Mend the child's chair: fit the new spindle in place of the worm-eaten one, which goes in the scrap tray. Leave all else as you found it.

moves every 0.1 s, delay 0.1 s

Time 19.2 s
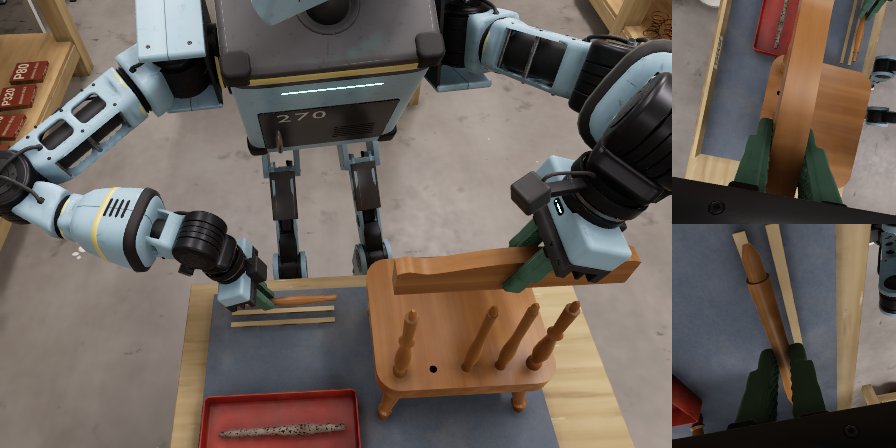C552 R467713368538593502495500600012e372653386 L545622325465594499495500600020e591608389

hold
R501493497498498502500
R503484494494495504500
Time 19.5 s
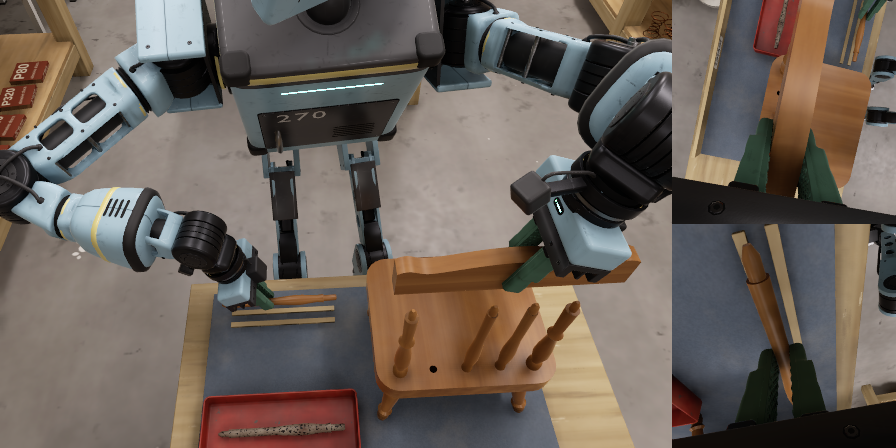C552 R467713368538593502495500600012e372653387 L545622325465594499495500600020e591608389

R505474492491491506500
R506469490489489508500
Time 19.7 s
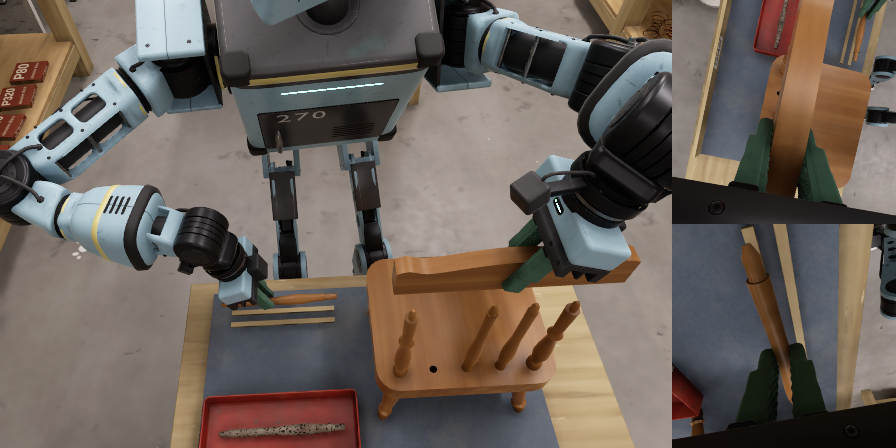C552 R468708367534594498490505599012e374650383 L545622325465594499495500600020e591608389

R506466489488489509500
R506466489488489509500
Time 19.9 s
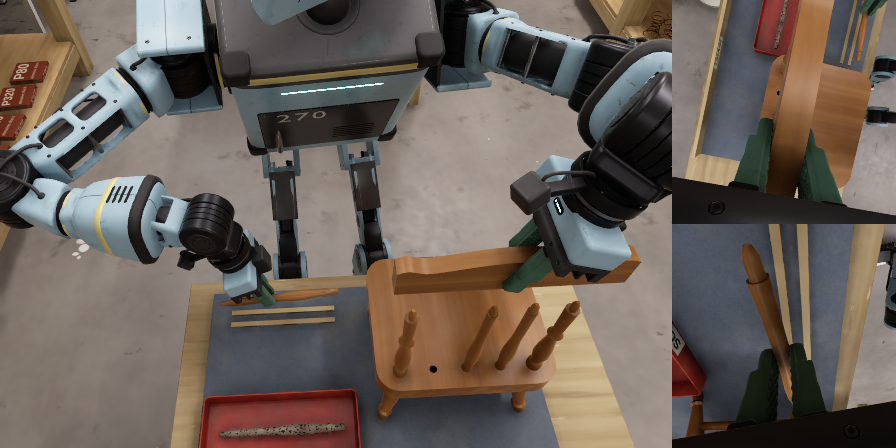C552 R469701365528596493480513597012e378647379 L545622325465594499495500600020e591608389

R506465489488489508500e516477484
R506465489488489508500
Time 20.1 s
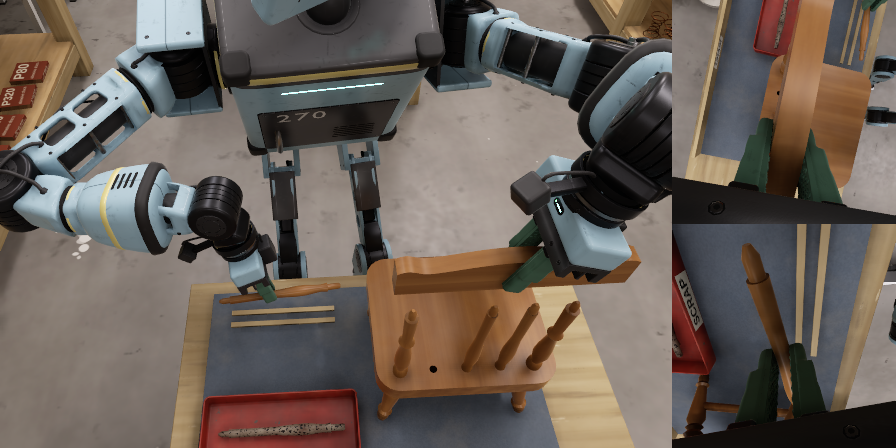C552 R470694362523596486472520594012e381642376 L545622325465594499495500600020e591608389

R506465488488488509500
R507465488488488509500
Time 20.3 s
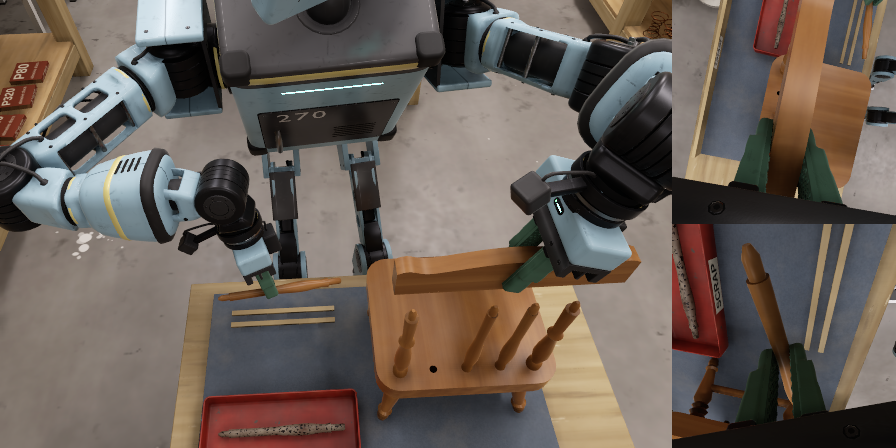C552 R471688360520596481465525590012e383640374 L545622325465594499495500600020e591608389

R508466488488489508500
R509468489488489508500
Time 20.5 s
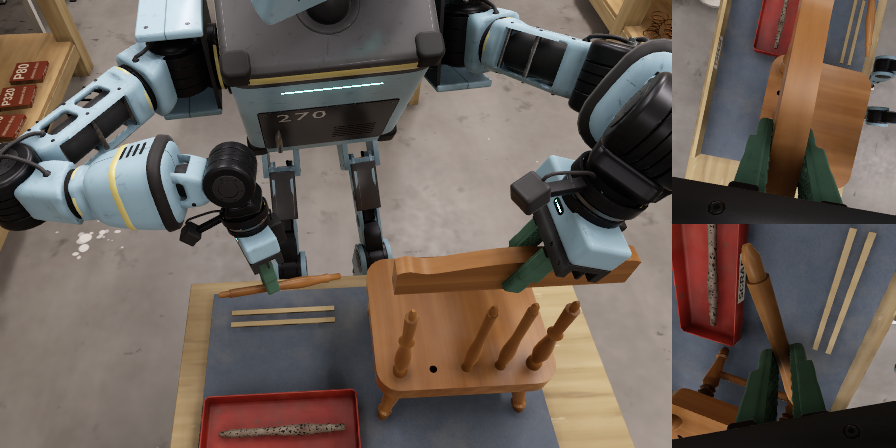C552 R473678357515595472453531582012e389633370 L545622325465594499495500600020e591608389

R511471489488489509500
R513473489488489509500e522475491
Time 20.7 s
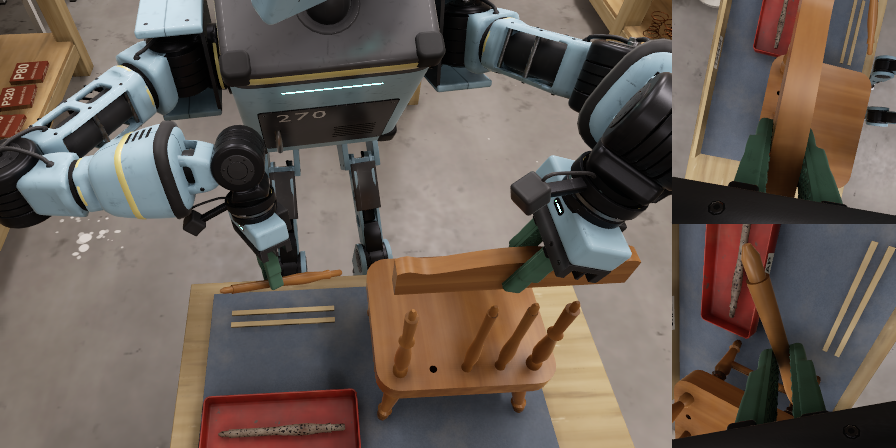C552 R474673355512594467446534577012e391630369 L545622325465594499495500600020e591608389

R515476490488489508500e522477493
R517478490487489508500
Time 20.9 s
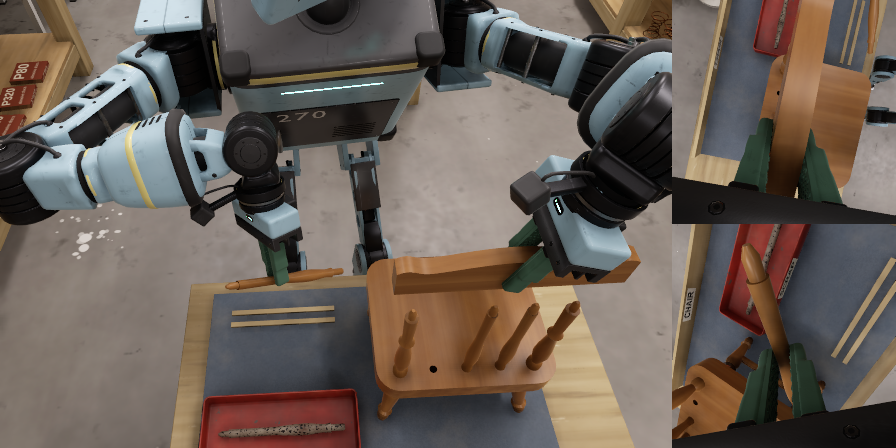C552 R478666353508590458436537567012e398623367 L545622325465594499495500600020e591608389

R520480490487488508500
R523481490487488508500
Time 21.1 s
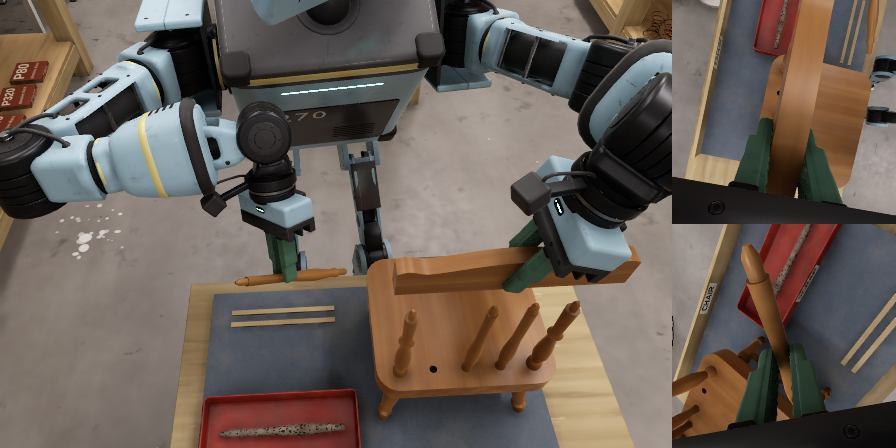C552 R482662351507586450428539558012e403619365 L545622325465594499495500600020e590608389

R526484491488489509500
R528486491488489509500
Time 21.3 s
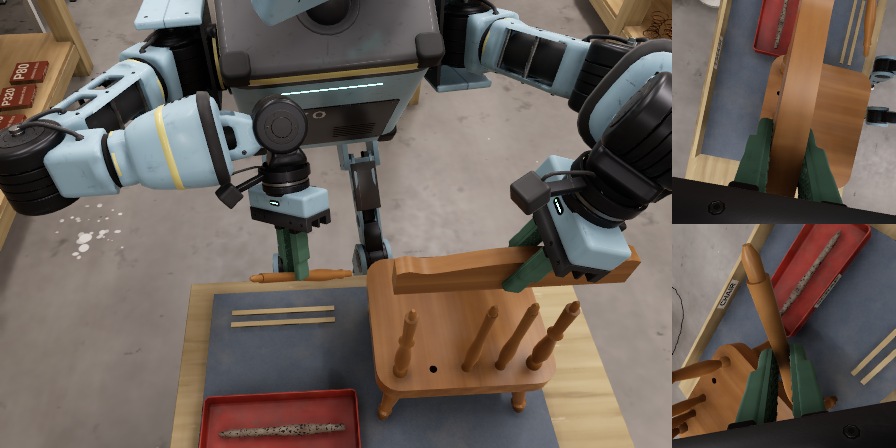C552 R487658348506582443421539548012e410616364 L545622325465594499495500600020e590608389

R531489491488488508500
R532492491487488508500
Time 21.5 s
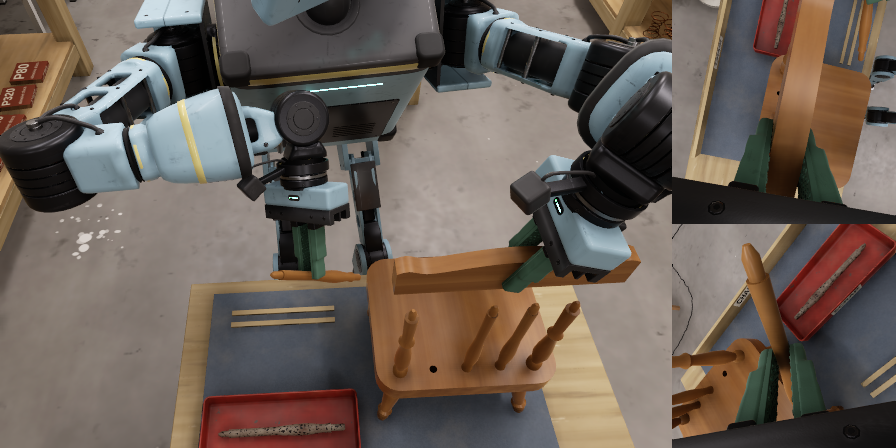C552 R491656347506578438417538540012e413615363 L545622325465594499495500600020e590608389

R534494492487489508500
R536496493488489508500
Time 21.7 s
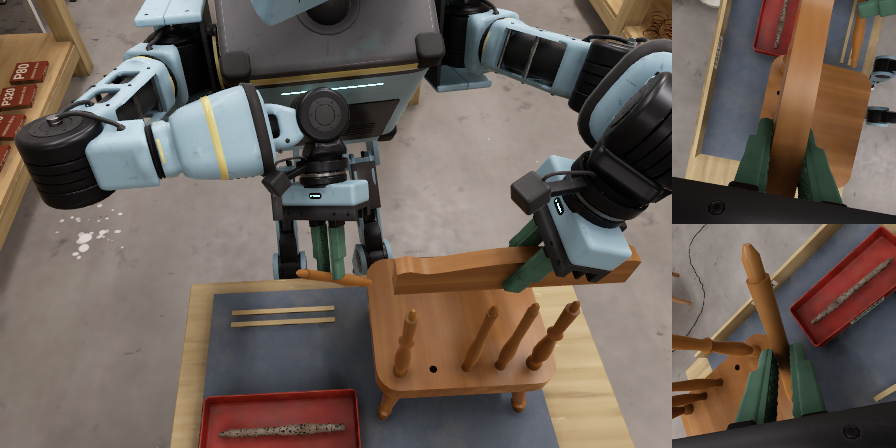C552 R498654345507573432411536529012e420613362 L545622325465594499495500600020e590608389

R537497493488488508500
R537497493488488508500
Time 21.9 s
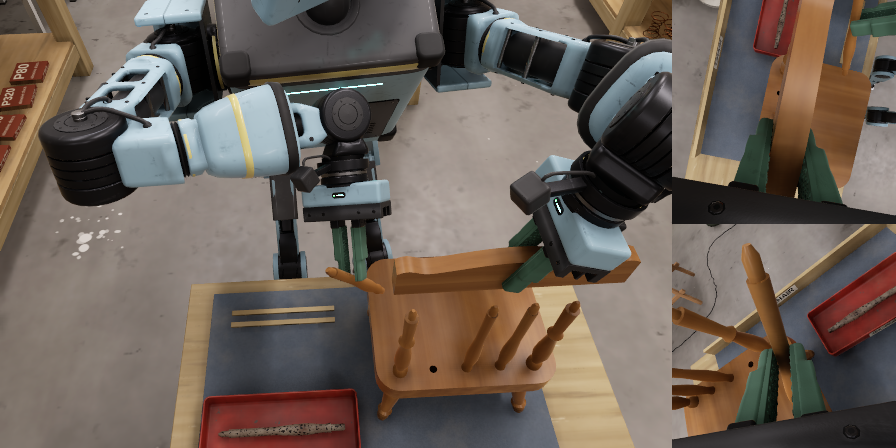C552 R508653343509565425406531516012e431610362 L545622325465594499495500600020e590608389

R537497493487488508500
R536498493487488508500
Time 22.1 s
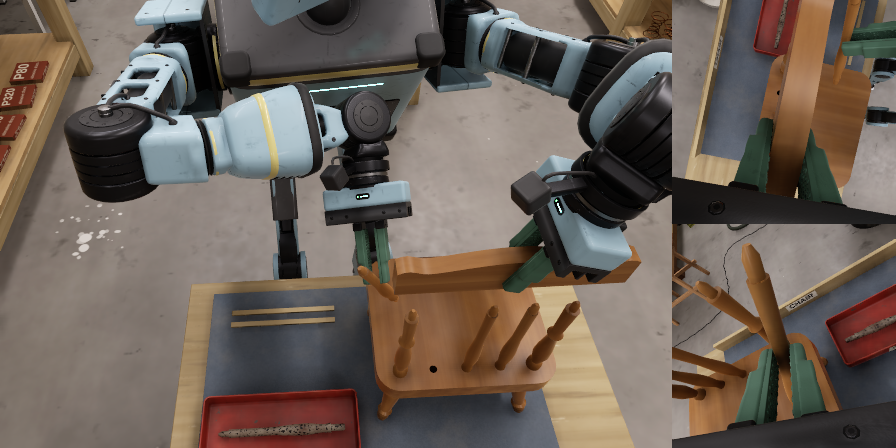C552 R514652342511561421404528508012e435610363 L545622325465594499495500600020e590608389

R530498492488489508500
R524499490489489508500
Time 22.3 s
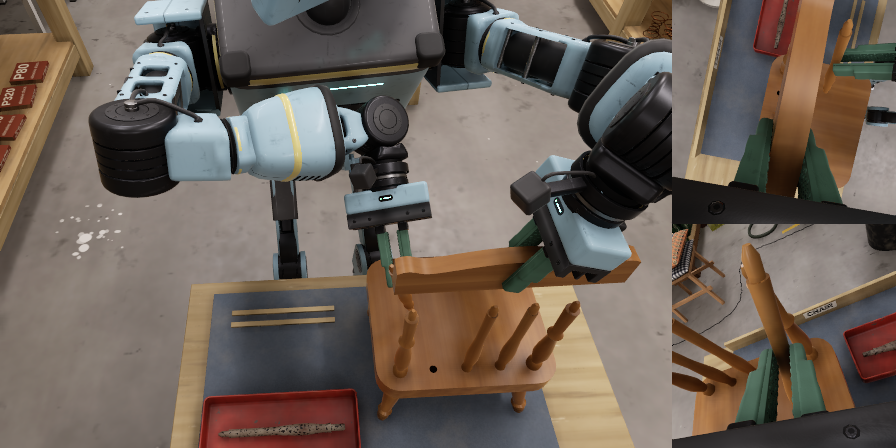C552 R522652340514554417402522497012e442609363 L545622325465594499495500600020e590608389

R520500482490489507500
R518502475490490507500
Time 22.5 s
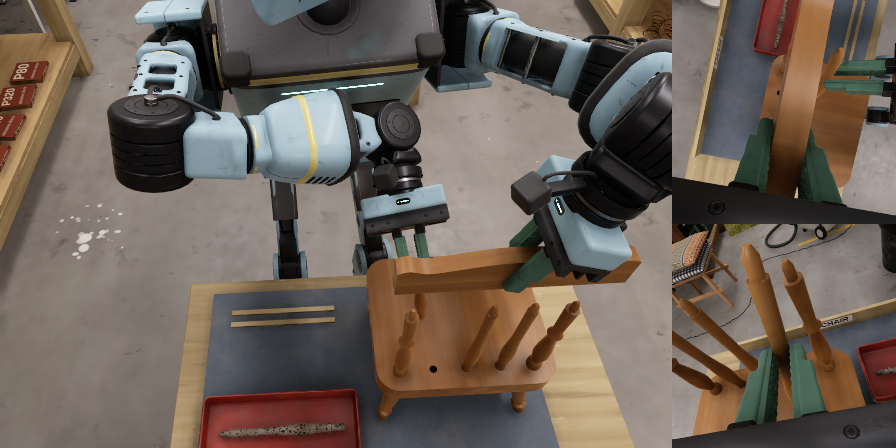C552 R527652338518548414402515488012e445608364 L545622326465594499495500600020e590608389

R514503472490491507500
R509504475491491506500
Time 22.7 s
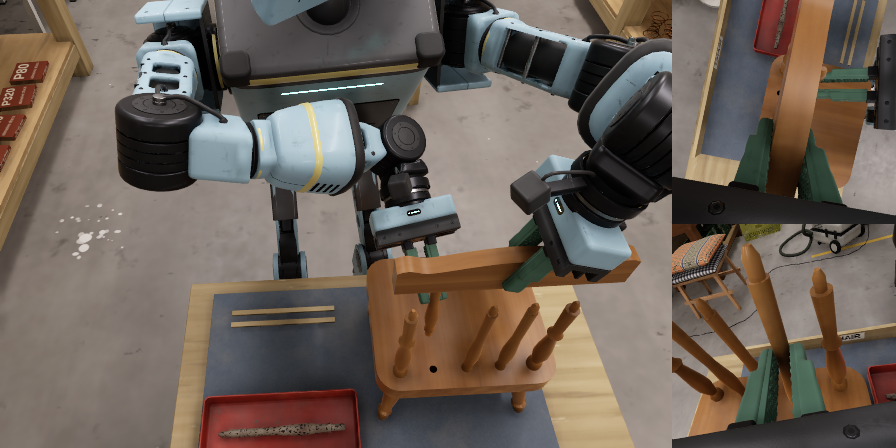C552 R532652331523541412403507478012e447609364 L545622325465594499495500600020e590608389

R504505484494494504500
R501507492
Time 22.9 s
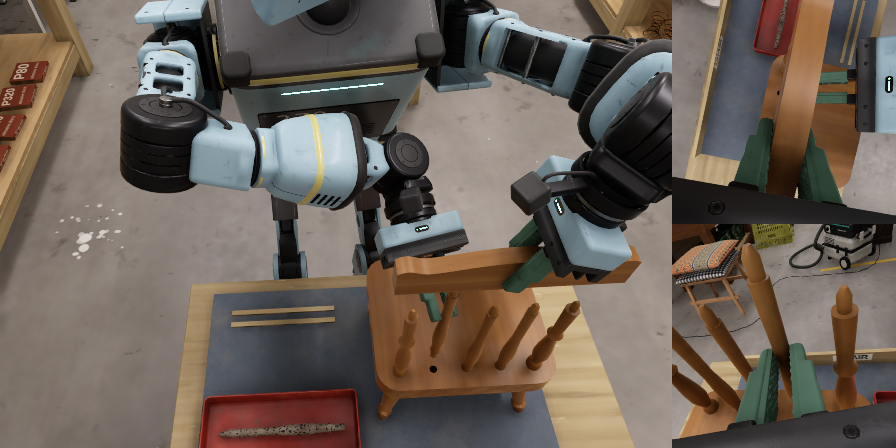C552 R534653327526537411404502473012e447609364 L545622325465594499495500600020e591608389

R501505497
hold
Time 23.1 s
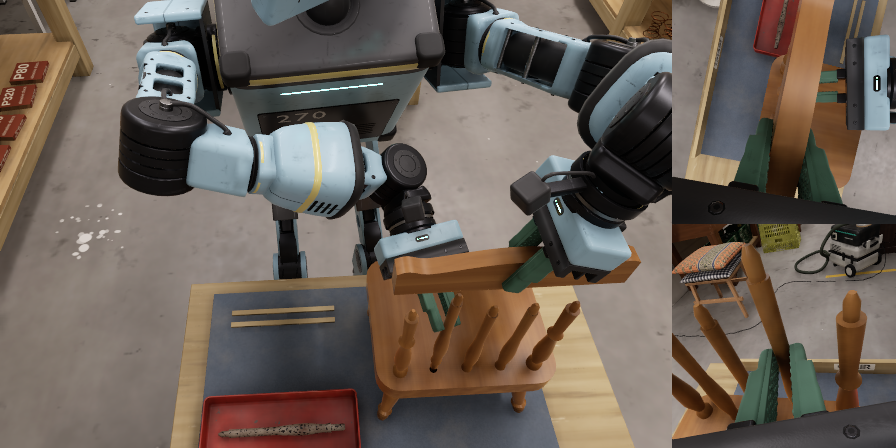C552 R534654325527535411404500471012e447610364 L545622325465594499495500600020e591608389

hold
hold
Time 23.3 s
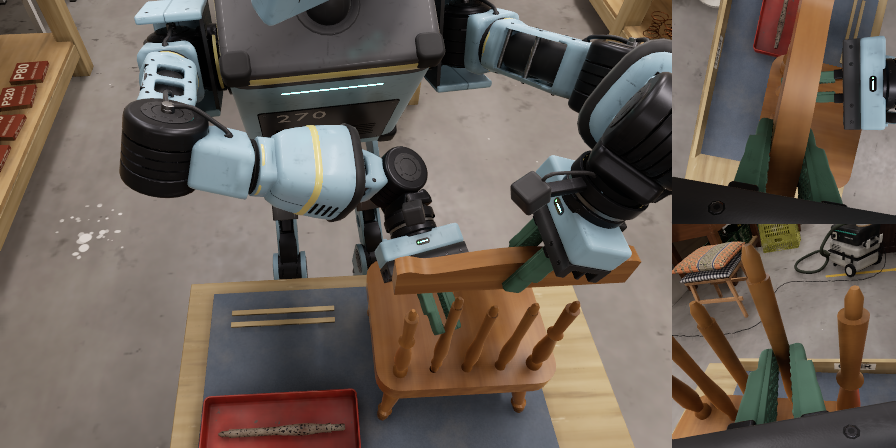C552 R534655325527536411404500471012e447610364 L545622325465594499495500600020e591608389

hold
R499500501
R499501501
R500503501
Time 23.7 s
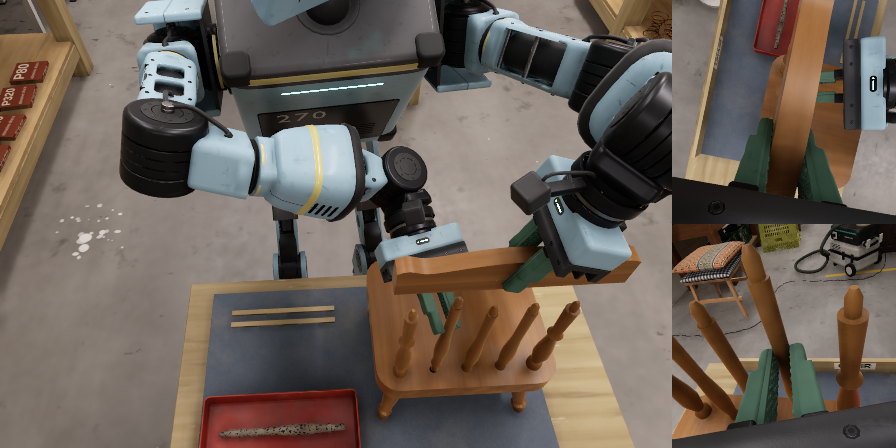C552 R534655325527536411404500471012e447610364 L545622325465594499495500600020e591608389

R500505500
R500505500
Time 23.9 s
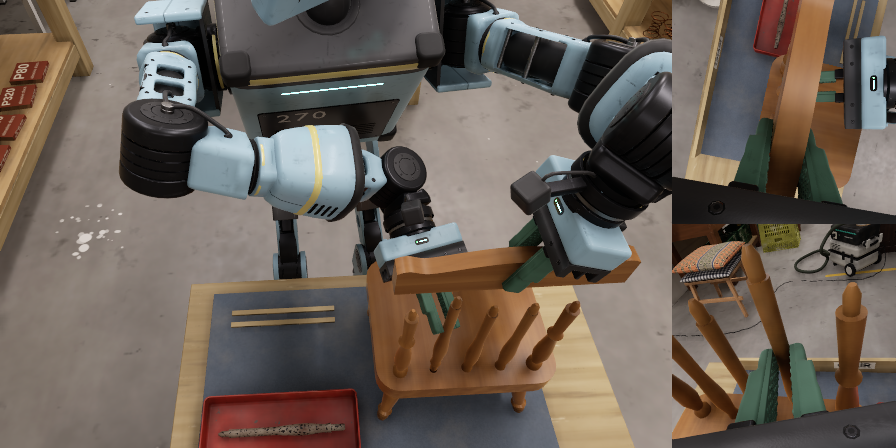C552 R534656326527536411404500471012e447611364 L545622325465594499495500600020e591608389

R500505500500499500500
R500505500
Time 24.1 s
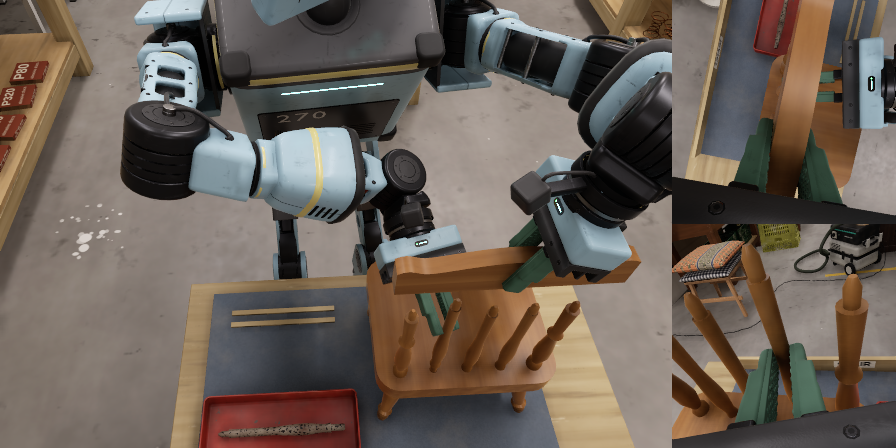C552 R534657325527536411404500471012e447611364 L545622325465594499495500600020e591608389

R500505500
R500505500
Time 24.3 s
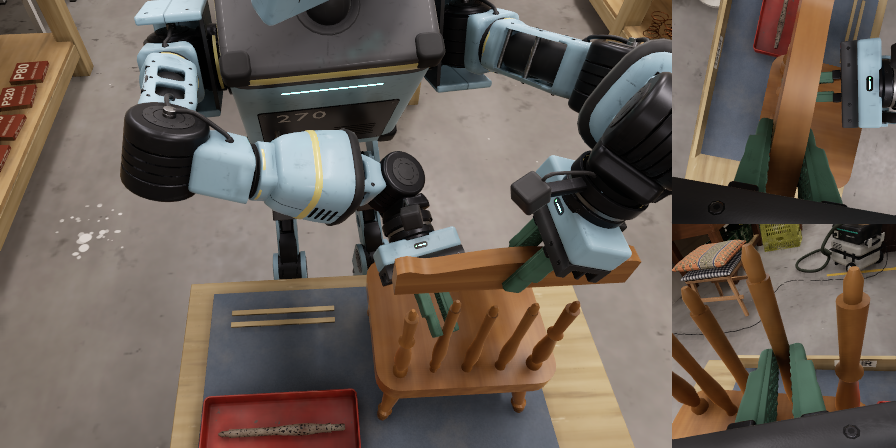C552 R534658325528536411404500470012e447612363 L545622325465594499495500600020e591608389

R500505500
R500505500
